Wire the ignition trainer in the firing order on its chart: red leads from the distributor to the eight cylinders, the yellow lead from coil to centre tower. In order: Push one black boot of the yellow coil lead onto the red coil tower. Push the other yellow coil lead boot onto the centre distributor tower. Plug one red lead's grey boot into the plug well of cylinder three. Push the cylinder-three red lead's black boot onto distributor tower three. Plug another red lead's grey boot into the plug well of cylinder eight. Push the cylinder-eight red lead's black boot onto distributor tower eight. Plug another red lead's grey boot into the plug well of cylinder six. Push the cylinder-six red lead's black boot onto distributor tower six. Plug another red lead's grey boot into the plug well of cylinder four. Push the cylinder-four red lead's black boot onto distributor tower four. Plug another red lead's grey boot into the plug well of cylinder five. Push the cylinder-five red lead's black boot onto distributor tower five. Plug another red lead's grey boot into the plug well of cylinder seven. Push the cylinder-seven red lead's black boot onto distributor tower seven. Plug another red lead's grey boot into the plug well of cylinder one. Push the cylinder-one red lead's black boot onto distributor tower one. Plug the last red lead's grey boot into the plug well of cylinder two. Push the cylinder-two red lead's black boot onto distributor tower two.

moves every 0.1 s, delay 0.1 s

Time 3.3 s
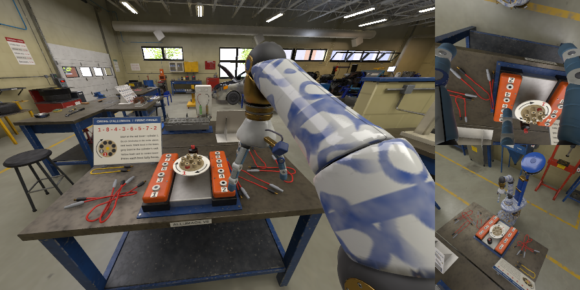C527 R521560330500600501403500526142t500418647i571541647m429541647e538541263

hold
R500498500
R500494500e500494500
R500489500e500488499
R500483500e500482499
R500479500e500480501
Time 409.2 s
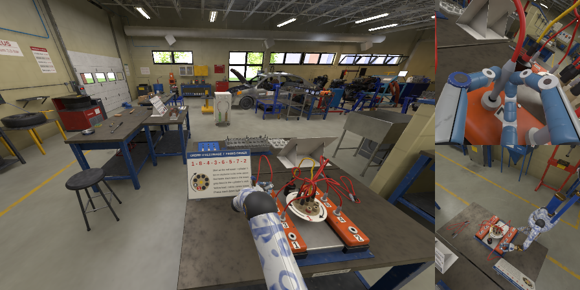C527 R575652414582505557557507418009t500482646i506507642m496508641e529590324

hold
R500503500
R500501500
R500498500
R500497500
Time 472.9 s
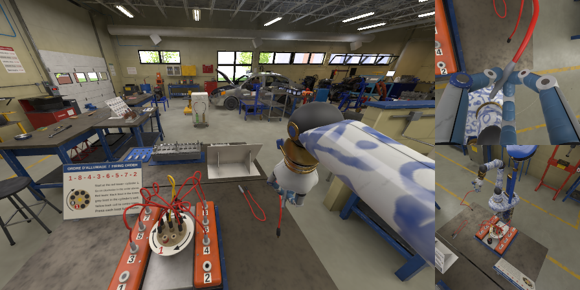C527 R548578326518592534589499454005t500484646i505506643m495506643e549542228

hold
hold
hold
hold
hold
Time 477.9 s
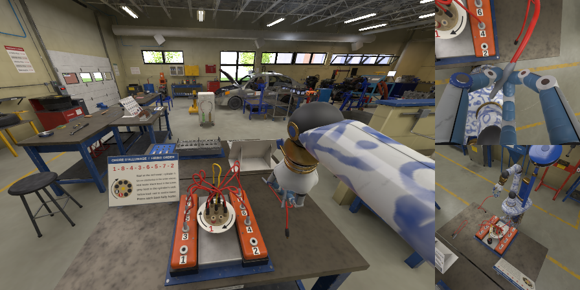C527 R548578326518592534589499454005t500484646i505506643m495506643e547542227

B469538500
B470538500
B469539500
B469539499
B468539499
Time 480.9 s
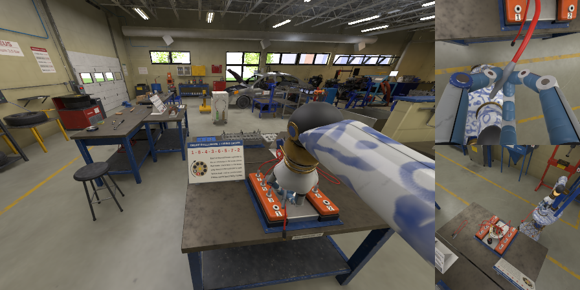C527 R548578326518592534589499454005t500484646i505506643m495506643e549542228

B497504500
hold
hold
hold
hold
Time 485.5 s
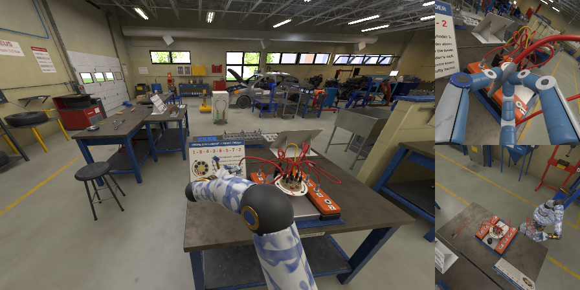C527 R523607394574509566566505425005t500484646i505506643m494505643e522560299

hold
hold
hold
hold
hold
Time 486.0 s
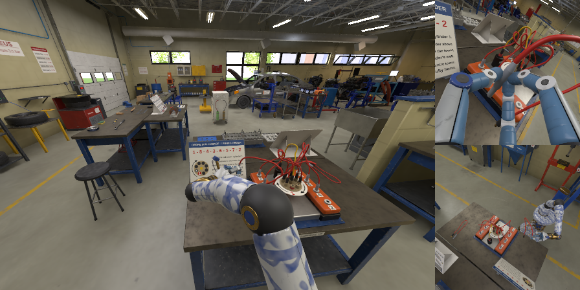C527 R523607394574509566566505425005t500484646i505506643m494505643e521560299

hold
hold
hold
hold
hold
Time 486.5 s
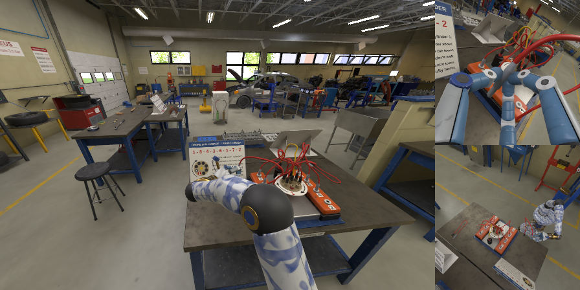C527 R523607394574509566566505425005t500484646i505506643m494505643e521560299

hold
R503519512498502497500
R505538523496504495500
R505549529495505494500
R506547525495505495500
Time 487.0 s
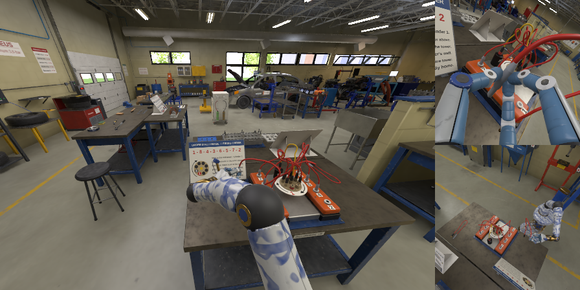C527 R525617400577508563563499422005t500484646i505506643m494505643e518571308

R508547516496504496500
R512546508
R518540499499500499500
R525531491
R535519485
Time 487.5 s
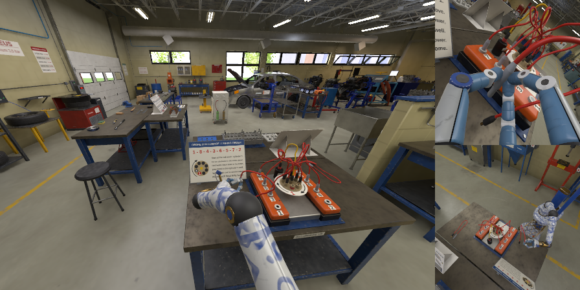C527 R531640405581507558559493420005t500484646i505506643m494505643e517584317

R543508482500500500500
R546502481
R546500481
R546500481
R545500482
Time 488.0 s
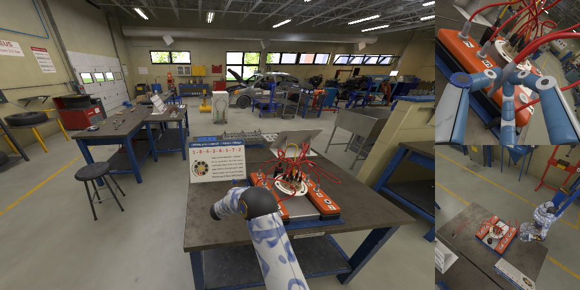C527 R551644397580507559560493420005t500484646i505506643m494505643e525577315

R540499484
R534499486
R530500487
R528501488
R522504491500501500500
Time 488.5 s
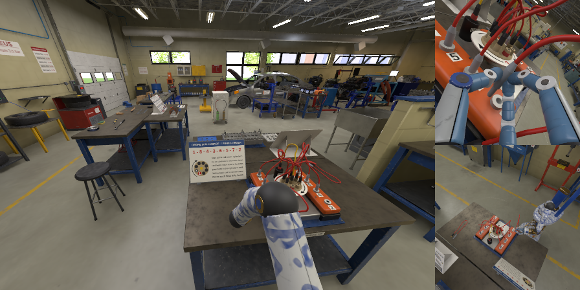C527 R573644388580507559559493420005t500484646i505506643m494505643e535570312

R516508494
R509507496
hold
hold
hold
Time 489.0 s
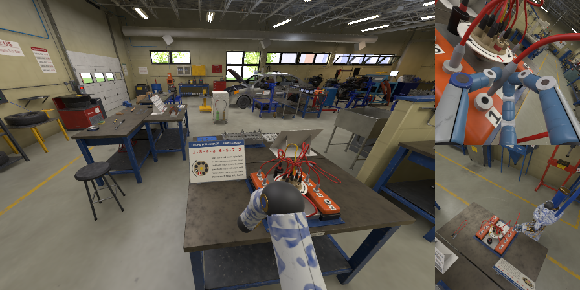C527 R579647385581507558559493419006t500483646i504506643m494506643e537571313

hold
hold
hold
hold
hold
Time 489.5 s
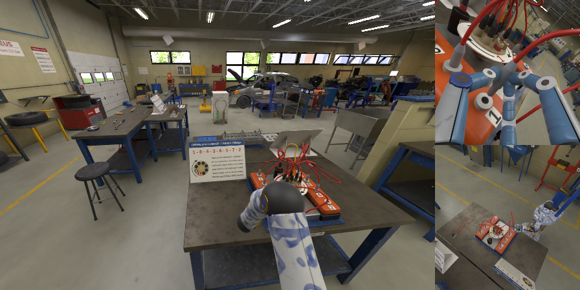C527 R579647385581507558559493419007t500482647i504507643m494507644e537570313

R499505500
R499509499499500499500
R499507500
hold
hold
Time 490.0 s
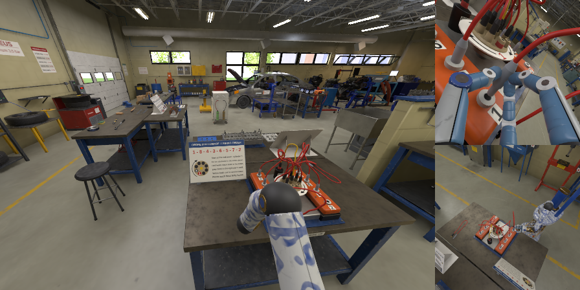C527 R578649385581507558559492419008t500482647i504507643m494507644e536572314

hold
R500502499500500501500
R501504499499500502500
R501505500
R500504500
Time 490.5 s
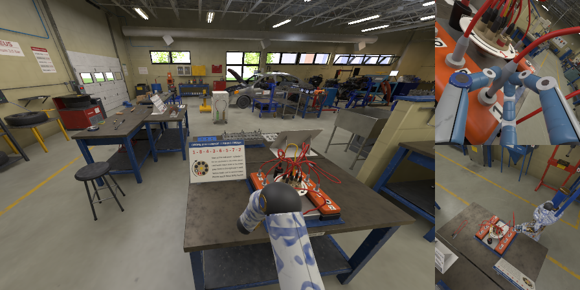C527 R578651385581509558559492419008t500482647i504508643m494507644e537573314

R499505500e504503503
R500504499m522483480e504503503
R501503499
hold
hold
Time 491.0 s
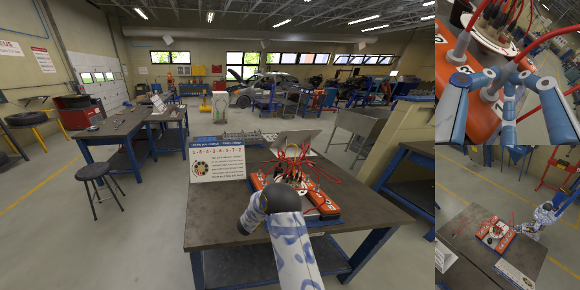C527 R578653385581509558559492419008t500482647i504508643m494507644e538574316

hold
hold
R498501499498500503500
R497503498495500507500
R498503498492500511500
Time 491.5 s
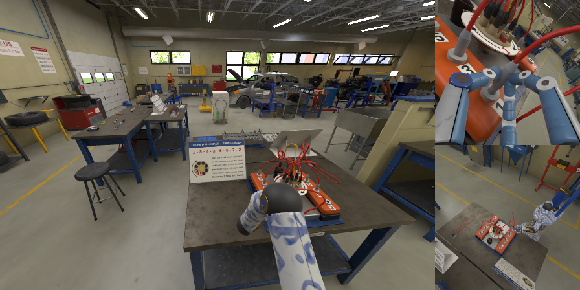C527 R578653385580514558559492420008t500482647i504508643m494508644e538572314

R499502499490500514500
R499502500489500515500
R500503500490500514500
R499506500493499510500
R498509499i479482481
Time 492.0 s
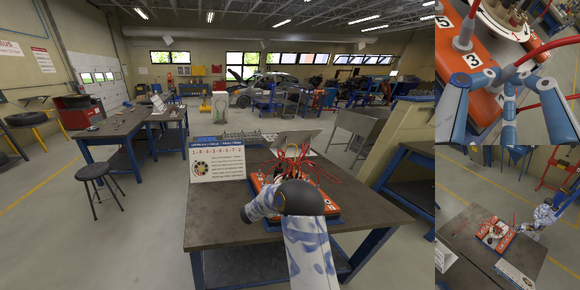C527 R578655385575538554561493421008t500483647i504508643m495508644e544564308

R498514499
R498516499
R499512500
Ri478482480
hold
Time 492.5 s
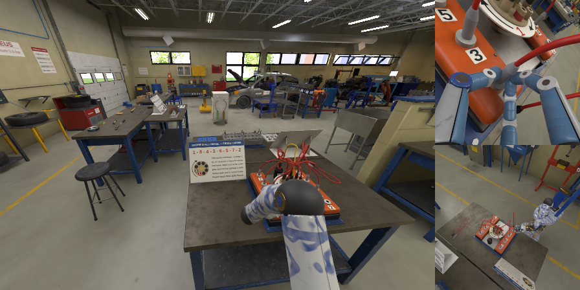C527 R578658385575539554561494421008t500483646i506508644m496508644e544566309

R500508500
hold
hold
hold
R500507500t500514494i488490492m511490492
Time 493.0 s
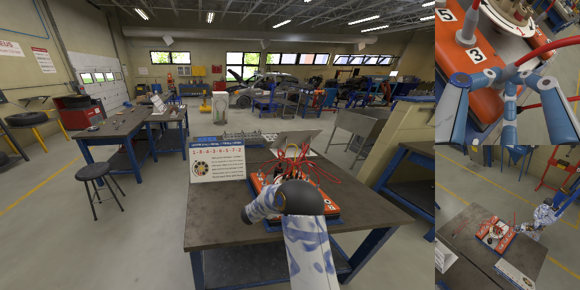C527 R578658385574539554561494421008t500483646i506508644m496508643e544566309

R500506500t500501500i499500500m501500500
R500504500t500499500i501500500m499500500
R501502501t500498500m498501500
R502499501t500497500i500499499
R502497501t500497500i501500500m498502500
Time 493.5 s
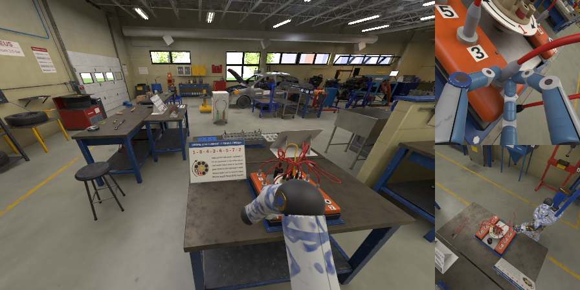C527 R578658385574540554561493421013t500481647i508511644m494509644e544565308

R501496500t500491500i512503501m489505501
R498495499501500500500t500493500i516504502m487504502
R494493496t500496500i517504502m488503502
R489491492501500499500i508501501m492501502
R485486488t500501500i502499501
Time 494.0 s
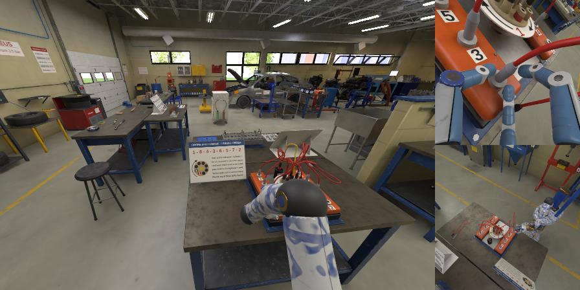C527 R575655383574540554561493421036t500473647i524514646m480513646e543563306

R481480487
R480477486i498499500
R480477486m499500500
R480477485i499500500
R482479486
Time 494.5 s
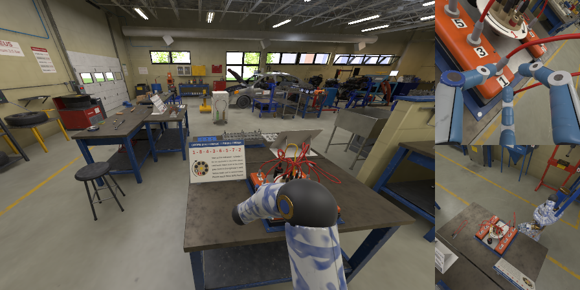C527 R565644375574539555562493421036t500474647i522513647m478513647e539555296

R488487492
R495495498
hold
R501500500
R498502498t500499500i501501500m499500500
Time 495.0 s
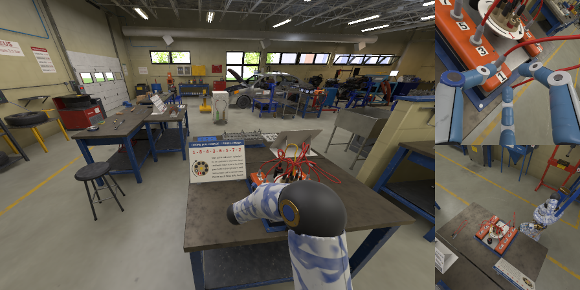C527 R562641373574539554561493421036t500474647i522513647m478513647e538553293

R482512493501500504500
R464523487502499508500
R453529483502498511500
R453531482501498512500
R455531482501499512500
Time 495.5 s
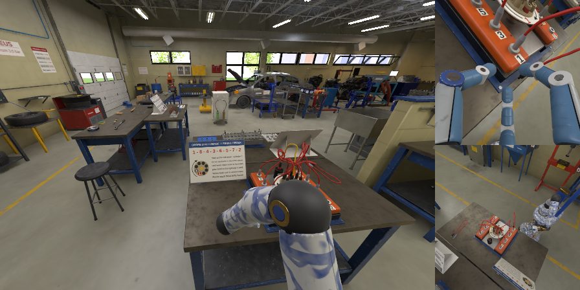C527 R544652367567547557563504423038t500473647i523514647m477513647e532556296

R458530483501500511500
R473519490500500507500
R490507496
hold
hold
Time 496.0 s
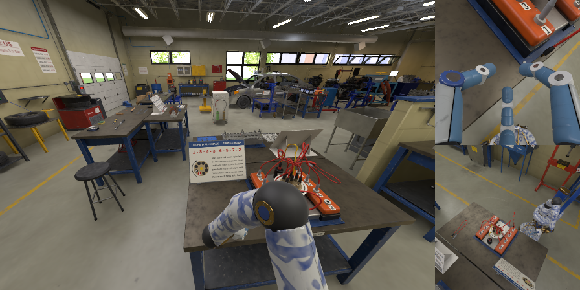C527 R533661362562554558563511423038t500473647i523514647m477513647e528559299

hold
B502493500
B505481500
B508468500
B511457499
B514448499
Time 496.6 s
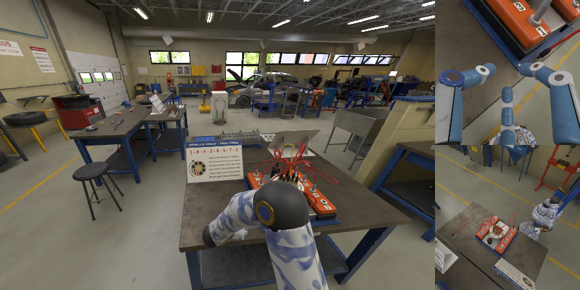C527 R533660362562554557563511423038t500473647i523514647m477513647e531558299

B516441499
B516439499
R499500500 B516438499
B515442499
B513450499
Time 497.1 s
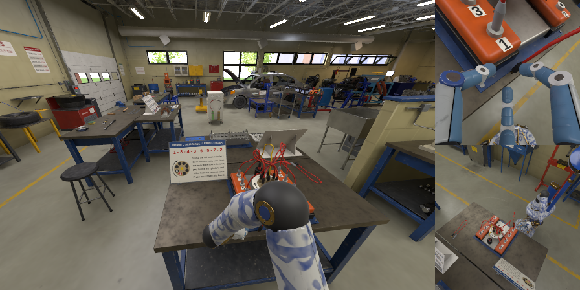C527 R533661362562554558563511423038t500473647i523514647m477513647e531559299

B511460500
B508472500
B504485500
hold
hold
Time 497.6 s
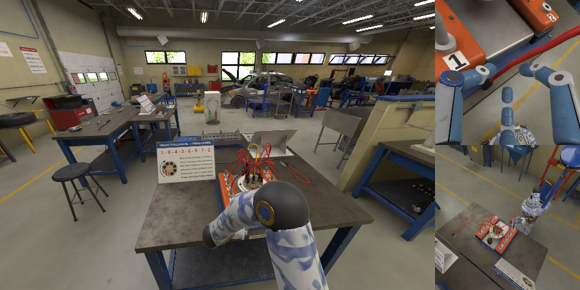C527 R532661362561554558563511423038t500473647i523514647m477513647e528559299

hold
hold
hold
R489509495500500502500
R480518491500500504500
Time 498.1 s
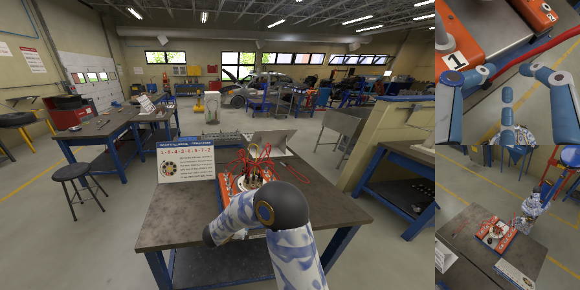C527 R533661362562554558563511423038t500473647i523514647m477513647e528558299

R477524490
R480525491
R488517495500500501500
hold
hold
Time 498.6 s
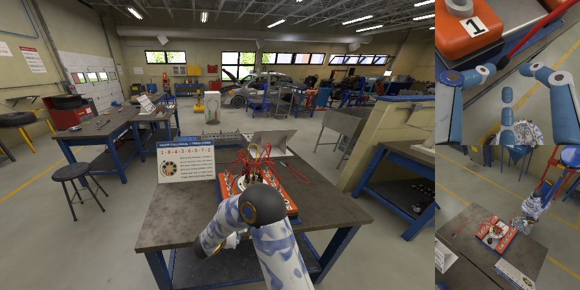C527 R523671358560556558562514423038t500473647i523514647m477513647e522565305

hold
R508504508499499501500
R517508515498499503500
R519510516
R515510513499500501500
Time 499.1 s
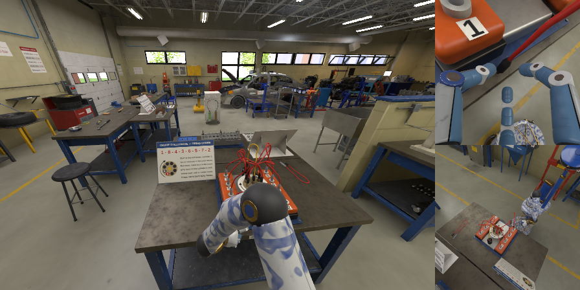C527 R527673362558559557562514423038t500473647i523514647m477513647e525566307

R509511509
R505512506
R503508503
hold
hold
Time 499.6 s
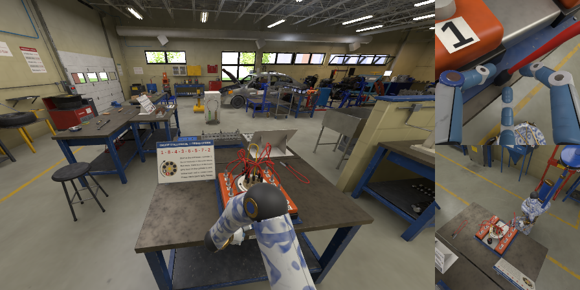C527 R531678366558559557562513423038t500473647i523514647m477513647e526569310

Rt500503500i497498500m503499500
Rt500509500i492495500m508496500
Rt500512500i489493500m511494500
hold
Rt500507497i491494495m510494495
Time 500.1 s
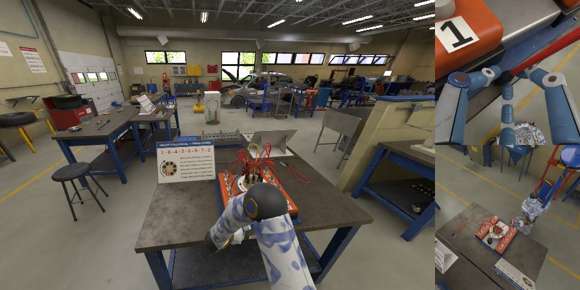C527 R531678366558559557562513423020t500482647i515509648m484510648e526569310

Rt500515491i481489487m519488487
Rt500523485i472484478m528483477
Rt500524485m525483480
Rt500522487i484487488m513486489
Rt500517491i493491495m505490496
